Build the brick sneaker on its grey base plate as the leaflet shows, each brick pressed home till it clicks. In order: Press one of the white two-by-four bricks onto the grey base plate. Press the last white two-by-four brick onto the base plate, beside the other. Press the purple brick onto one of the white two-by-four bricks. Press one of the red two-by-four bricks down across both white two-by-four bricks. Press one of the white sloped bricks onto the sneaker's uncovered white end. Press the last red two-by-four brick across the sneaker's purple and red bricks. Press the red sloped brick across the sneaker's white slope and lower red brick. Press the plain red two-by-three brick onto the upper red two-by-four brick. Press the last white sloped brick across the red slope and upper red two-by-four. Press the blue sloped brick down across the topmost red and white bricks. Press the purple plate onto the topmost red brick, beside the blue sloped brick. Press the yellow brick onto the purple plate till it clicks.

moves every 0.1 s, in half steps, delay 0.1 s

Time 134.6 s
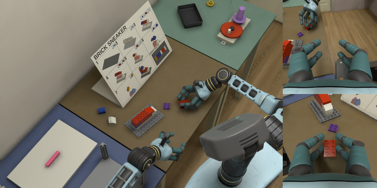C556 R545853477421557480475500597025t519480631i519521632m481522632r481477632e635807429 L529824410561557555567501426044t519530631i519470631m481471631r481530631e453801316

Rt500506500i500494500
Rt500505500i500494500
Rt500505500i500495500
Rt500505500i500494500
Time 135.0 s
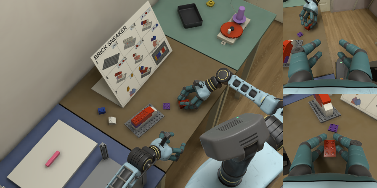C556 R544853477421557480475500597012t519487631i519514631m481523631r481477632e635807429 L529824410561557555567501426044t519530631i519470631m481471631r481530631e453801316

Rt500505500i500494500
Rt500505500i500495500m500499500
Rt500505500i500494500
Rt500505497i500492496m500490497r500511497
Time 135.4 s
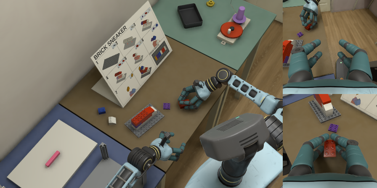C556 R545853477421557480475500597000t519492631i519508631m481523631r481477632e635807429 L529824410561557555567501426044t519530631i519470631m481471631r481530631e453801316

Rt500512493i500480488m500476491r500525491
Rt500507495i500487492m500484494r500517494
R499494497t500500499i500498499m500495499r500505499
R499478497i500499499
R499456497r500505498
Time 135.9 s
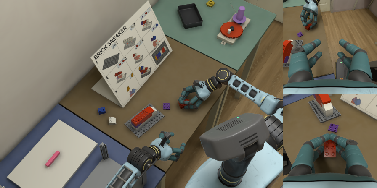C556 R544853477421557480475500597000t519494630i519506630m481522631r481479631e635807429 L529824410561557555567501426044t519530631i519470631m481471631r481530631e453801316

R501442498t500501500r500506498
R501440498
R499456497
R499476497
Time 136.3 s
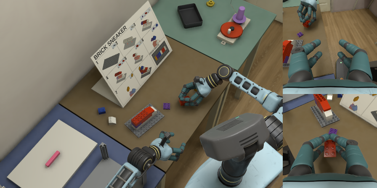C556 R545846477421558480475500597000t519493630i519506630m481522631r481478631e637804430 L529824410561557555567501426044t519530631i519470631m481471631r481530631e453801316

Ri500497499
hold
hold
hold
R487472491500494500500
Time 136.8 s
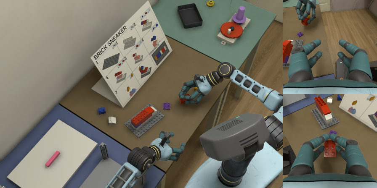C556 R544843477421557480475500597000t519493630i519506630m481522631r481478631e638803430 L529824410561557555567501426044t519530631i519470631m481471631r481530631e453801316

R471448483500488500500
R443432470501480498500
R422432459501476498500
R402440449500474500500
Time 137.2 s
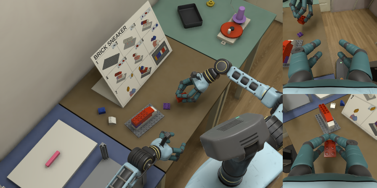C556 R539835474423558474468500595000t519493630i519506630m481522631r481478631e636802432 L529824410561557555567501426044t519530631i519470631m481471631r481530631e454801316

R394452445500474500500
R388462442500474500500
R386470438500474500500
R384478437502474501500
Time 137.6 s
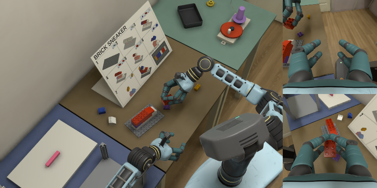C556 R521828465427558463455501589000t519493630i519506630m481522631r481478631e623804438 L529824410561557555567501426044t519530631i519470631m481471631r481530631e454801316

R384486437502474501500
R386496441503474499500
R392506444503474499500
R412518452503476499500
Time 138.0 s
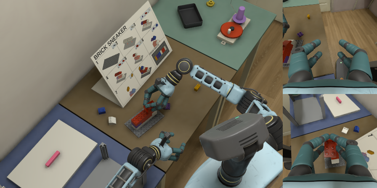C556 R503826456434558452442500581000t519493630i519506630m481522631r481478631e605806441 L529824410561557555567501426044t519530631i519470631m481471631r481530631e454801316

R437524465502480501500
R465520477
hold
hold
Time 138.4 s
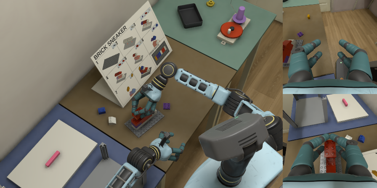C556 R492830450440559446433500574000t519493630i519506630m481522631r481478631e591805440 L529824410561557555567501426044t519530631i519470631m481471631r481530631e453801316

R501500498500500500500
hold
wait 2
R499510497499500502500
R496522498496500503500
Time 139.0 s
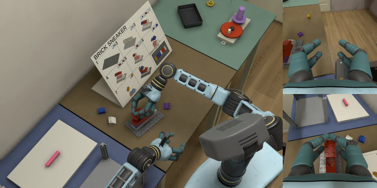C556 R492830450440559446433500574000t519493630i519506630m481522631r481478631e591805440 L529824410561557555567501426044t519530631i519470631m481471631r481530631e453801316

R496530498
R498530499
R501522498
hold
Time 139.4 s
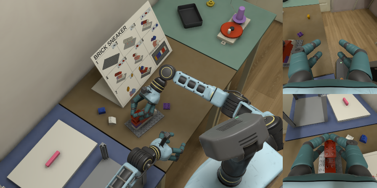C556 R491834450439557445433500574000t519493630i519506630m481522631r481478631e589806439 L529824410561557555567501426044t519530631i519470631m481471631r481530631e453801316

hold
hold
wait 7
R503498499499500502500
hold
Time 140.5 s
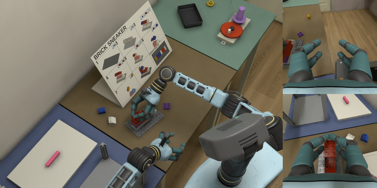C556 R491836450439557445433501574000t519493630i519506630m481522631r481478631e589807439 L529824410561557555567501426044t519530631i519470631m481471631r481530631e453801316

R504498497501500503500
R502500496
hold
R501502498
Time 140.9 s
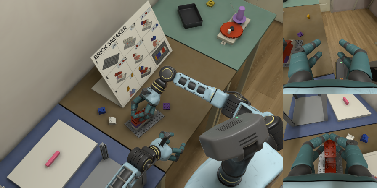C556 R491836450439556445433500574000t519493630i519506630m481522631r481478631e590807439 L529824410561557555567501426044t519530631i519470631m481471631r481530631e453801316

R501502498
R501504498
hold
R501502498
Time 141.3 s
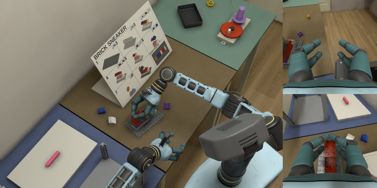C556 R491836450438556445433499574000t519493630i519506630m481522631r481478631e590807438 L529824410561557555567501426044t519530631i519470631m481471631r481530631e453801316

R501502498
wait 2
Ri500498499r500505499
Rt500495500i500505500m500498499r500502499
Rt500486501i500515501m500502500r500497500
Rt500481501i500520501m500505500r500495500
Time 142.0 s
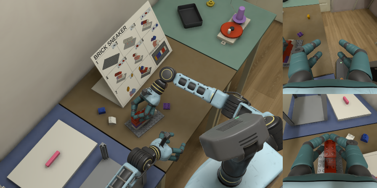C556 R491837450438556445433499574000t519492630i519507630m481522631r481478631e590807438 L529824410561557555567501426044t519530631i519470631m481471631r481530631e453801316

Rr500495500
hold
hold
hold
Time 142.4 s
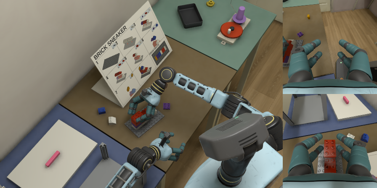C556 R491837450438556445433500574035t519474631i519525631m481527631r481473631e590807438 L529824410561557555567501426044t519530631i519470631m481471631r481530631e453801316

R503494499
R501484498
R503472499t500509500i500491500m500491500r500508500
R504466500t500513500i500487500m500488500r500512500
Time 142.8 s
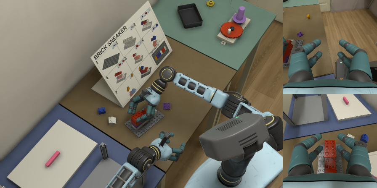C556 R491836450438556445433499574037t519473631i519527631m481527631r481473631e590807438 L529824410561557555567501426044t519530631i519470631m481471631r481530631e453801316

R505468503m500488500r500512500
R505478503t500505498i500492498m500492498r500508498
R505488503t500502500i500498500m500498500r500502500
R504496502t500505499i500494498m500494498r500506498
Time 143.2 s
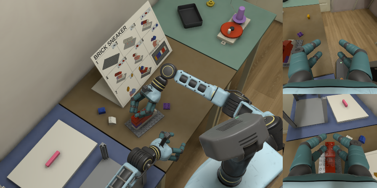C556 R492831450438556445433499574013t519485631i519514631m481515631r481484630e590806439 L529824410561557555567501426044t519530631i519470631m481471631r481530631e453801316

Rt500510497i500486495m500486495r500513495
Rt500499500i500500501m500500501r500501500
Rt500498501i500502501m500502501
Rm500505503r500496503
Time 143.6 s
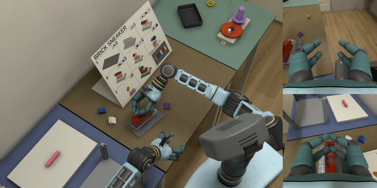C556 R492831451438556445433499574002t519490630i519508629m481509629r481491629e591806440 L529824410561557555567501426044t519530631i519470631m481471631r481530631e453801316

R501500498t500503501i500497501m500498501r500501502
R501506498t500504500i500497501
R501512498t500505500i500496500m500495500r500504500
R501514498t500505500i500495500m500495500r500505500e499498502
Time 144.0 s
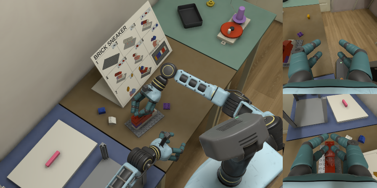C556 R492831451438556445433499574002t519491631i519509631m481509631r481489631e590806440 L529824410561557555567501426044t519530631i519470631m481471631r481530631e453801316

R503516499t500505500m500495500r500505500
R503518499r500505500
R501518498t500504498i500494498m500495498r500505498
R501522498t500505498i500493497m500494498r500506498
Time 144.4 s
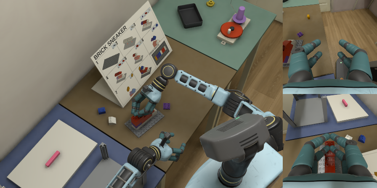C556 R492832451438556445433499574000t519494632i519507632m481507632r481492631e591806440 L529824409561557555567501426044t519530631i519470631m481471631r481530631e453801316

R499524497 L500500500
Ri500493497
Rm500494498
Rt500504498i500494497r500506498
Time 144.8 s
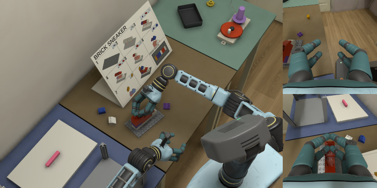C556 R492832451438556445433499574000t519495631i519507631m481506631r481493631e590806440 L530823409561557555567501426044t519530631i519470631m481471631r481530631e454801316

hold
Rt500503498
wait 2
R501498498i500495498
R496476498500504496500t500499500i500499499m500498499r500502499
R482466500503514495500t500487500i500512500m500510500r500490500
R466462500505526494500t500480500i500522500m500521500r500479500
R451474499505536494500t500477500i500523500m500523500r500478500
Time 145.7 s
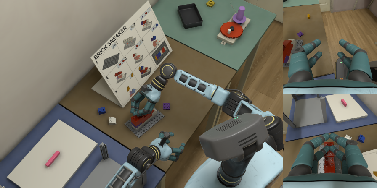C556 R491831451438557447435500576000t519491631i519508631m481507631r481492631e591805440 L529824410561557555567500426044t519530631i519470631m481471631r481530631e453802316

R436490501506540492500t500485500
R425504506505542491500
R418516509506544489500
R416526510506544489500i500501500
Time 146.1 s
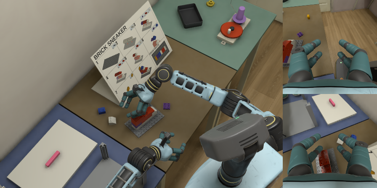C556 R481828452431562462452500588044t519470631i519530631m481529631r481471631e588805440 L529823409561557555567501426044t519530631i519470631m481471631r481530631e453801316

R417534508506544489500t500501500
R422546507506542489500i500499500
R429556506506542489500
R445560505505536491500
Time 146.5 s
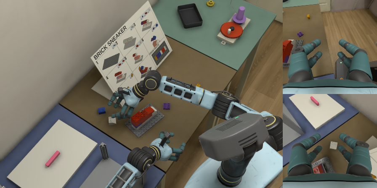C556 R467834454429567481474501597045t519470631i519531631m481530631r481470631e578804437 L529824409561557555567501426044t519530631i519470631m481471631r481530631e453801316

R464556504503528495500
R481540501502516496500
hold
R500508500
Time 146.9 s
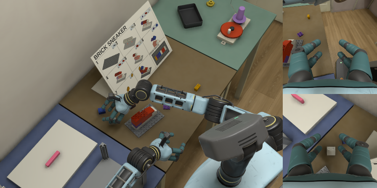C556 R460843455429570493491500600044t519470631i519530631m481530631r481470631e571804433 L529824409561557555567501426044t519530631i519470631m481471631r481530631e453801316

hold
hold
hold
hold
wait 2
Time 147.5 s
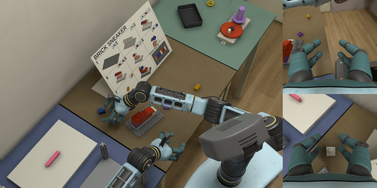C556 R460844456430571494492500600044t519470631i519530631m481530631r481470631e571804433 L529824409561557555567501426044t519530631i519470631m481471631r481530631e453801316

R503498499
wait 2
R505520503
R509542505500498500500t500505500i500495500m500495500r500505500
R509554505
R507550504t500505500i500495500m500495500
R504534500t500505500i500495500m500495500r500505500
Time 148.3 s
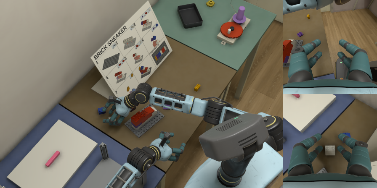C556 R460849456430571494491500600038t519473631i519527631m481527631r481473631e570805432 L529824409561557555567501426044t519530631i519470631m481471631r481530631e453801316

Rt500505500i500495500m500495500r500505500
Rt500505500i500495500m500495500r500505500
Rt500505500i500495500m500495500r500505500
Rt500505500i500495500m500499500r500499500
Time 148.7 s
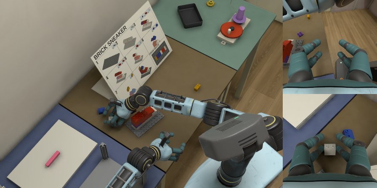C556 R460853457430571494491500600027t519479631i519522631m481523631r481477631e570806431 L529824409561557555567501426044t519530631i519470631m481471631r481530631e453801316

Rt500505500i500495500r500499500
Rt500505500i500495500m500500499
Rt500505500i500495500
Rt500505500i500495500
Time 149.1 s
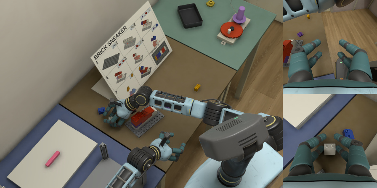C556 R460853457430571494491500600015t519485631i519516631m481523632r481476631e570806431 L529824409561557555567501426044t519530631i519470631m481471631r481530631e453801316

Rt500505500i500495500
Rt500505500i500495500
Rt500505500i500495500
Rt500505500i500495500
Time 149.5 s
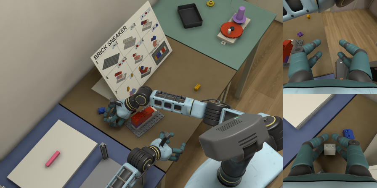C556 R460853457430571494491500600004t519491631i519511631m481523631r481476631e570806431 L529824409561557555567501426044t519530631i519470631m481471631r481530631e453801316

Ri500495500
Rt500503498i500495497m500494498r500507498
R503496499t500510494i500484491m500482494r500519494
R503478499t500505497i500491495m500490498r500511497
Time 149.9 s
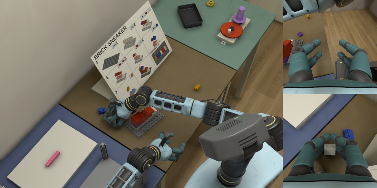C556 R460853457430571494491500600000t519494631i519507631m481522631r481478631e570806431 L529824409561557555567501426044t519530631i519470631m481471631r481530631e453801316

R503456499t500502499i500497498m500496499r500504499
R503442499e507482522
R503440499t500501499i500497499m500496499e506482519
R503458499i500497499
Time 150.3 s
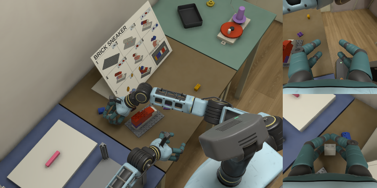C556 R461847457430571494491500600000t519495630i519508630m481522631r481478631e571805432 L529824409561557555567501426044t519530631i519470631m481471631r481530631e453801316

R501476498
hold
hold
hold
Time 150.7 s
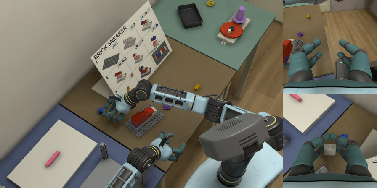C556 R460843457430571494491500600000t519494630i519507631m481522631r481478631e571803434 L529824409561557555567501426044t519530631i519470631m481471631r481530631e454801316

hold
R514476498500490500500
R528454499500480500500
R550438499500468500500t500502499i500496498
R569438498499462502500
R587446498499458502500
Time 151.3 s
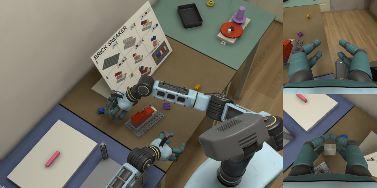C556 R464838456431571488483500598000t519494630i519507631m481522631r481478631e574802436 L529824409561557555567501426044t519530631i519470631m481471631r481530631e454801316

R596456498499456502500i500497499
R602466499498454499500
R602474499498454499500
R600486498498454499500
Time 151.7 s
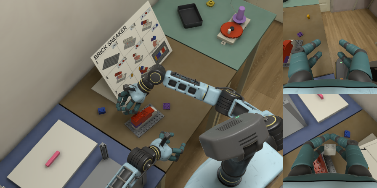C556 R478830456435570472460500592000t519494630i519507630m481522631r481478631e584802441 L529824409561557555567501426044t519530631i519470631m481471631r481530631e454801316

R594494497500456500500
R578506498500460500500
R557512498498466499500
R535512498498478499500
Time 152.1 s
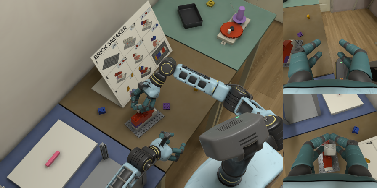C556 R494829456443571457439499580000t519494630i519507630m481522631r481478631e592801443 L529824410561557555567501426044t519530631i519470631m481471631r481530631e453801316

hold
hold
hold
hold
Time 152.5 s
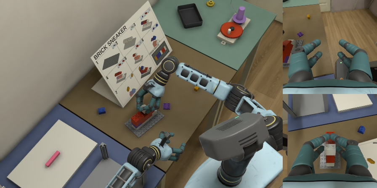C556 R498830456448570452432500573000t519494630i519507630m481522631r481478631e592801443 L529824410561557555567501426044t519530631i519470631m481471631r481530631e454801316

R499510497
R499522497502498501500
R499530497
R499528497
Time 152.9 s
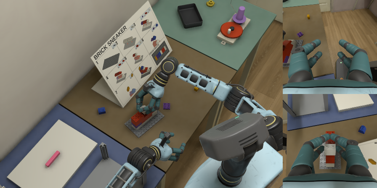C556 R498832455448570452432500573000t519494630i519507630m481522631r481478631e592801443 L529824410561557555567501426044t519530631i519470631m481471631r481530631e454801316

R501518498
R502510496
hold
hold
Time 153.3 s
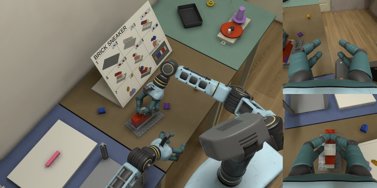C556 R498836455448570452431500573000t519494630i519507630m481522631r481478631e592802442 L529824410561557555567501426044t519530631i519470631m481471631r481530631e454801316

R501498498
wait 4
R501498498
hold
hold
hold
R501498498
hold
hold
hold
R499498497500502500500
R497500496
hold
